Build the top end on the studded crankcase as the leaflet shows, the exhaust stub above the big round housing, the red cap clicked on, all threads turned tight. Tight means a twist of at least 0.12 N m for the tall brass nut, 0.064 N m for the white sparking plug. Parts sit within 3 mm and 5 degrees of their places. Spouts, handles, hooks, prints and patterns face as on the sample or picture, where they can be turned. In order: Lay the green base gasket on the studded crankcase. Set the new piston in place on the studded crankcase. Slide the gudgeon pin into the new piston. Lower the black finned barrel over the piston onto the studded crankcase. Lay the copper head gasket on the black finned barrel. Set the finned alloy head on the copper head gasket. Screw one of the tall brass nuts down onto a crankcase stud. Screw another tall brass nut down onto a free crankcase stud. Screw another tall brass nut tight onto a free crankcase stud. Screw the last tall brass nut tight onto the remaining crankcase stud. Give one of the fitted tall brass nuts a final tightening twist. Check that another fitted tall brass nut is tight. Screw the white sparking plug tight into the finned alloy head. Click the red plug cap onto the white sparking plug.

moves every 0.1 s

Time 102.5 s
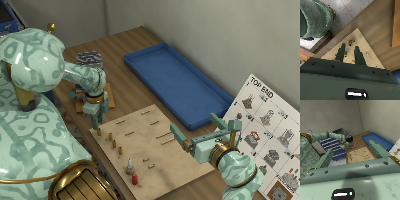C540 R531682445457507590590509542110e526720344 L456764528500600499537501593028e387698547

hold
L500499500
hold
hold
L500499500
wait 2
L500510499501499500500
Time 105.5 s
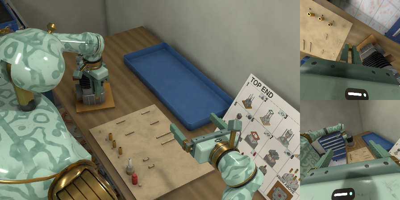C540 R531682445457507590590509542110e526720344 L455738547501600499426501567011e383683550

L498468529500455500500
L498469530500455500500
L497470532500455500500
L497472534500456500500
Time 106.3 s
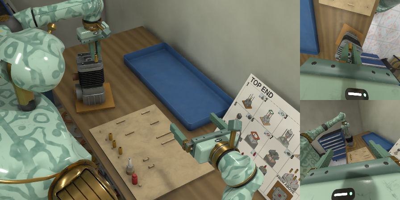C540 R531682445457507590590509542110e526720344 L454718575500600499415499448011e387672550

L498505517501483500500
L499503506501494500500
hold
hold
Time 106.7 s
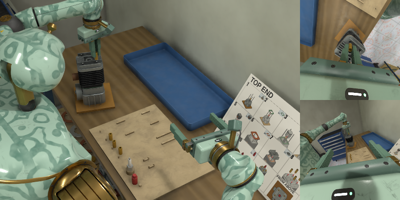C540 R531682445457507590590509542110e526720344 L454719580500600500424500435011e388672550

hold
hold
L500500499
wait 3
L500501500
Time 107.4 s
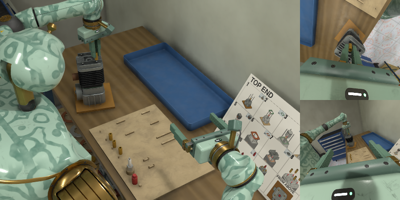C540 R531682445457507590590509542110e526720344 L454719579500600500424500435011e388672550

L500503500
L499505500
L499506500
L499505500
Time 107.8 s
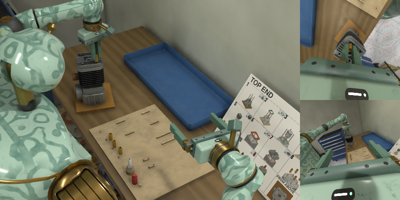C540 R531682445457507590590509542110e526720344 L454722580500600499424500435011e388673550

L500505500
L500505499
L500505499
L499505500
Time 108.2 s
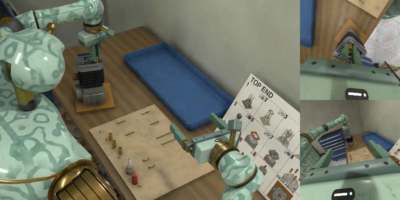C540 R531682445457507590590509542110e526720344 L454724580500600500424500435011e388674550

L500506500
L500505499
L500500500
hold
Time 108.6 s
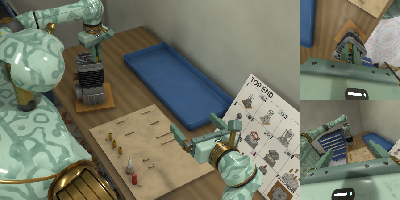C540 R531682445457507590590509542110e526720344 L454724580501600500424500435011e388674551

hold
hold
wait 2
L500500499500524500500
L500500499500548500500
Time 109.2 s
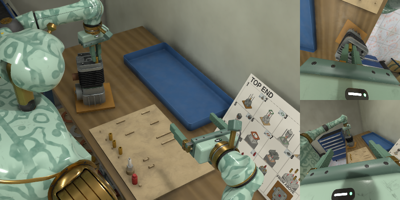C540 R531682445457507590590509542110e526720344 L454724580501600500411500454011e388674551

L500500498500558500500
L500500498500560500500
L500500498500559500500
L500500498500559500500
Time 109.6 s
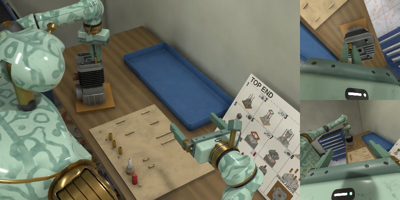C540 R531682445457507590590509542110e526720344 L454724580500600500408501539011e388677551

L500500498500560500500
L500500498500559500500
L500500498500559500500
L500500498500559500500
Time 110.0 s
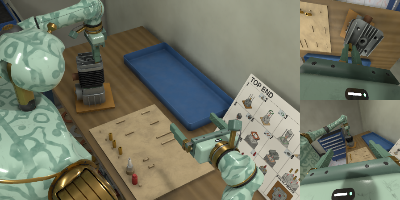C540 R531682445457507590590509542110e526720344 L454724580500600500470500595011e389681550

L500500498500560500500
L499500498500560500500
L499500499500559500500
L499500499500557500500
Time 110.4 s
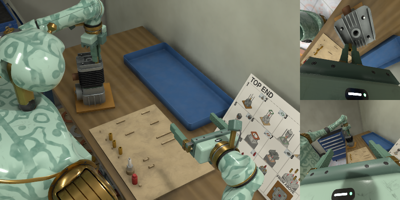C540 R531682445457507590590509542110e526720344 L454724580500600500545500590011e389684550

L499500499500544500500
L499500499500528500500
L500500499500521500500
L500500499500520500500
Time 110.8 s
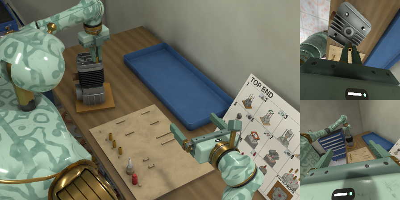C540 R531682445457507590590509542110e526720344 L454724580500600500584500554011e390686550

L499500499500520500500
L499500499500522500500
L499500499500535500500
L500500499500550500500
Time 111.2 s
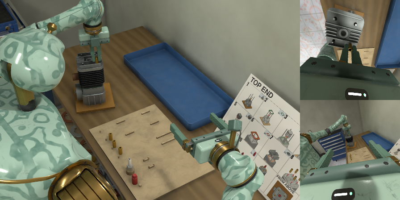C540 R531682445457507590590509542110e526720344 L454724580501600500599499512011e391688550

L500500499500557500500
L500500499500559500500
L500500499500559500500
L500500499500559500500e503507499
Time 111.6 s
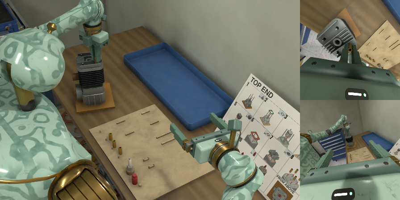C540 R531682445457507590590509542110e526720344 L454724580501600500573500432011e392692549

L500500499500559500500e500503499
L500500499500556500500e500499500
L500500499500535500500
L500500499500513500500
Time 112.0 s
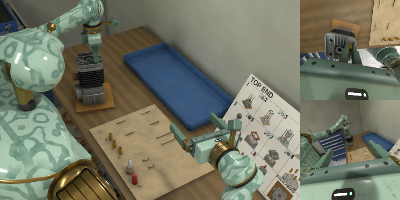C540 R531682445457507590590509542110e526720344 L454724580501600500518500402011e392692549

hold
hold
L500500499500499500511
hold
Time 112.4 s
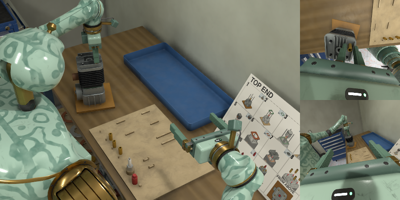C540 R531682445457507590590509542110e526720344 L454724580501600500518500402022e392693549

hold
hold
L500499500500496500500
L500499500500476500500
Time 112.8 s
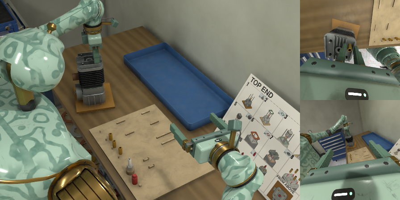C540 R531682445457507590590509542110e526720344 L454724580501600500524500403022e393692549

L500499500500454500500
L500500500500443500500
L499500500500441500500
L499499500500441500500
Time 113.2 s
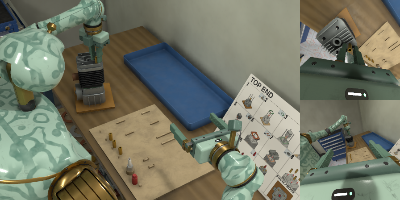C540 R531682445457507590590509542110e526720344 L454724580500600500588500452022e391688550

L500499500500441500500
L500499500500441500500
L500499500500441500500
L500499499500442500500
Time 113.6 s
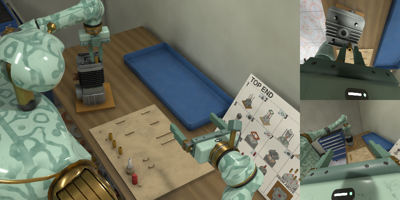C540 R531682445457507590590509542110e526720344 L454724580500600500593500536022e390684550

L500500499500441500500
L500500500500441500500
L499499500500441500500
L499499500500442500500
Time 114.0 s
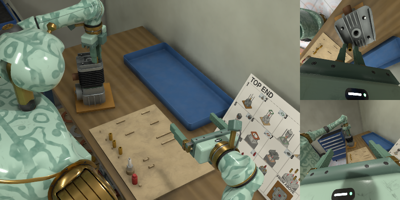C540 R531682445457507590590509542110e526720344 L454724580500600500532500595022e389680550

L500499500500441500500
L500500499500441500500
L500499499500441500500
L500499500500441500500
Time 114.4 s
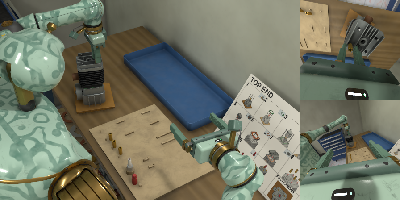C540 R531682445457507590590509542110e526720344 L454724579500600500458500591022e388677551

L500499500500441500500
L500500500499442500500
L499500500500441500500
L499499500500440500500
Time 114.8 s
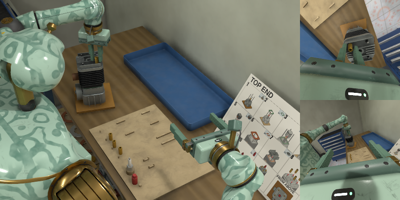C540 R531682445457507590590509542110e526720344 L454725580500600499403500526022e388674551

L499499499500441500500
L500499499500442500500
L500500500500445500478
L500500500500465500500
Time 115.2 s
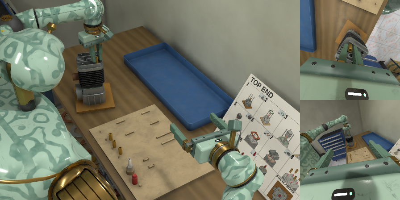C540 R531682445457507590590509542110e526720344 L454725580500600499421500439011e388672550

L499499500500487500500
L500499500
L500499500500504500500
L500499500500525499500
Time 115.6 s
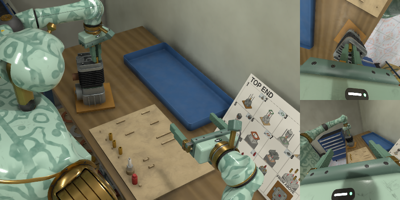C540 R531682445457507590590509542110e526720344 L454725580500600499420500440011e388671550

L500499500500547499500
L501499500500557500500
L501499499500559499500
L501499499500559499500
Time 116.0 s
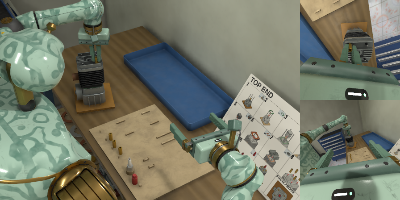C540 R531682445457507590590509542110e526720344 L454725580500600499400500508011e388674551

L501499499500559500500
L501499499500559499500
L501500499499559499500
L501500499500560500500
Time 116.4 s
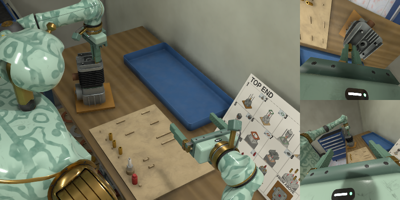C540 R531682445457507590590509542110e526720344 L454725580500600500451500587011e388677551

L501500499499559500500
L501500499499559500500
L500500499499559500500
L500500499499559500500
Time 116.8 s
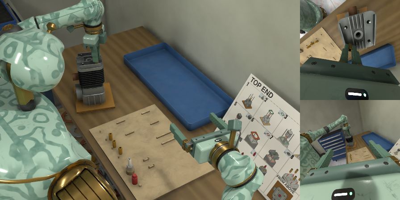C540 R531682445457507590590509542110e526720344 L454724580500600500535500594011e389681550

L500500499499560500500e501504500
L500500499499560500500
L500500499499559500500
L500500499499559500500
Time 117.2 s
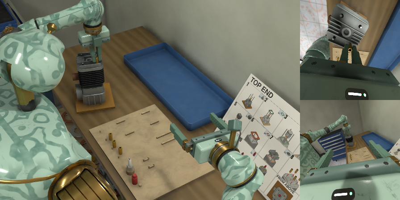C540 R531682445457507590590509542110e526720345 L454724580501600500594499533011e389683550

L500500499500559500500
L500500499500559500500
L500500499499559500500
L500500499500559500500
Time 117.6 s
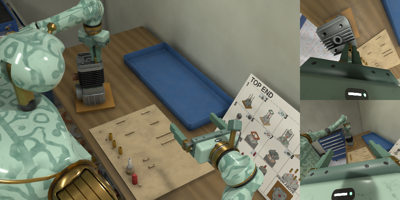C540 R531682445457507590590509542110e526720344 L454724580501600500586499449011e390687550

L500500499500559500500
L500500499500559500500
L500500499500555500500
L500500499500535500500
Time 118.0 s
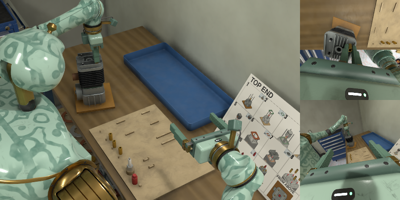C540 R531682445457507590590509542110e526720344 L454724580501600500522500402011e392691549

L500500499500513500500
hold
hold
L500500499500499500511
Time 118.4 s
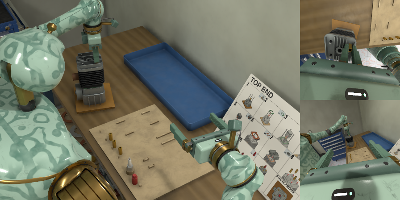C540 R531682445457507590590509542110e526720345 L454724580501600500517500401011e392692549

hold
hold
hold
L499499500500496500500
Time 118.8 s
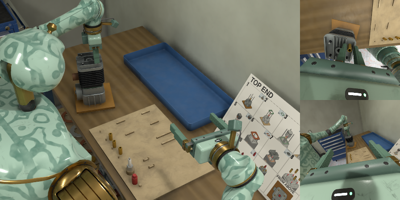C540 R531682445457507590590509542110e526720344 L454725580501600500518500402022e392692549

L499499500500476500500
L500499500500454500500
L500499500500443500500
L499499500500441500500
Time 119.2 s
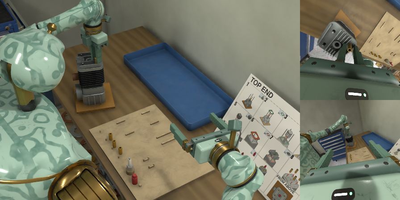C540 R531682445457507590590509542110e526720344 L454724580501600500567499426022e391688550

L499499500500441500500
L500499500500441500500
L500500499500441500500
L500500499500441500500
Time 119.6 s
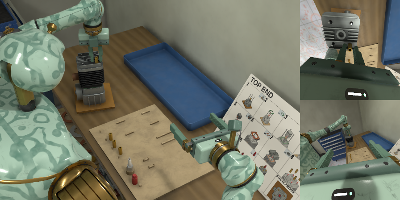C540 R531682445457507590590509542110e526720345 L454725579501600500599499515022e389684550

L500499500500441500500
L500499500500441500500
L500499500500441500500
L499499500500441500500
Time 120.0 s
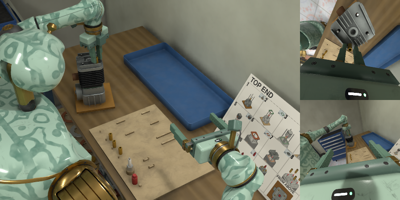C540 R531682445457507590590509542110e526720345 L454725580501600500561500579022e389681550

L499500500499441500500
L500500499499441500500
L500499500500441500500
L500499500500441500500
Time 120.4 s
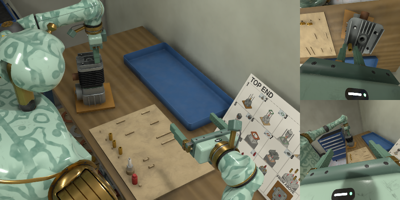C540 R531682445457507590590509542110e526720345 L454725580500600500468500595022e388678551

L500499500500441500500
L500499499500441500500
L499500499500441500500
L499500500500440500500
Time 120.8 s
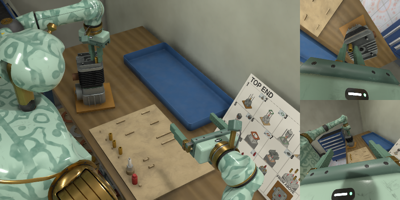C540 R531682445457507590590509542110e526720345 L454725579500600500407500537022e388675551

L499499500500441500500
L500499500500441500500
L500499500500441500500
L500499500500445500478
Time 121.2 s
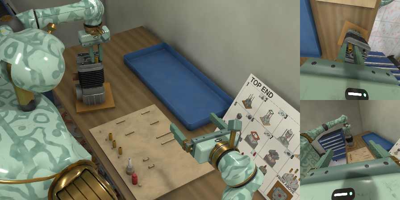C540 R531682445457507590590509542110e526720345 L454725580500600499412500453022e388672550

L499499499500465500500
L500500499500487500500
hold
L500500499500504499500
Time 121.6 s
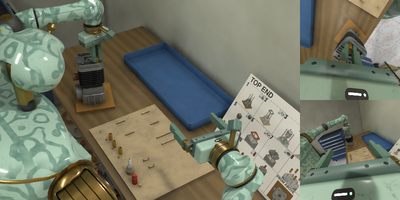C540 R531682445457507590590509542110e526720345 L454725580500600500424500435011e388671550

L500500499500525499500
L501500499500547500500
L501500499500557500500
L501500499499559499500
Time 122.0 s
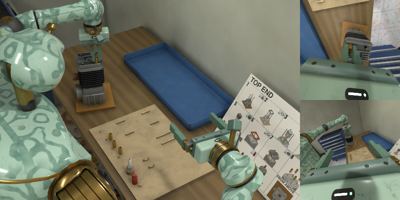C540 R531682445457507590590509542110e526720345 L454725580500600500401500485011e388673551

L501500499499560500500
L500500499500561500500
L500500499499561500500
L500500499499560500500
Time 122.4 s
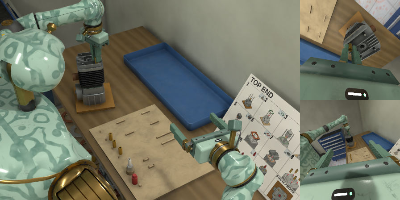C540 R531682445457507590590509542110e526720345 L454725580500600500433500575011e388676551

L500500499499559500500
L500500499500559500500
L500500499499559500500
L500500499499560500500
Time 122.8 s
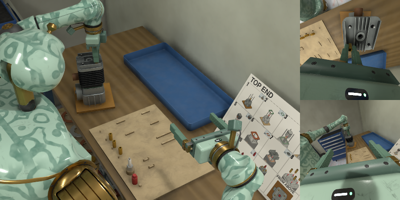C540 R531682445457507590590509542110e526720344 L454725580501600500514500599011e389680551

L500500499500559500500
L500500499500559500500
L500500499500559500500
L500500499500559500500
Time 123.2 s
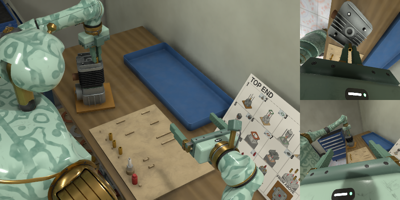C540 R531682445457507590590509542110e526720344 L454725580501600500585499553011e389683550

L500500499500559500500
L500500499500559500500
L500500500500559500500
L500501500500559500500
